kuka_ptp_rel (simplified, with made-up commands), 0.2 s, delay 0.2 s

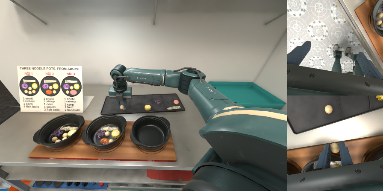R joints 82 43 -84 81 -101 85 76, 560 -261 111, 11 -1 -99, -61 -79 -6, 21. L joints 105 47 -94 87 -80 97 -139, 508 259 242, 0 0 -100, 0 -100 0, 110. Torso joints 380. Base. Head -38 35. Camera 99 -54 525, 65 -51 -57, -62 -79 0

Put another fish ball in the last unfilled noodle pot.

R: PTP_REL {A1 -1.03, A2 4.52, A3 0.69, A4 9.54, A5 0.63, A6 1.58, A7 12.86}
R: GRIP(16.6)
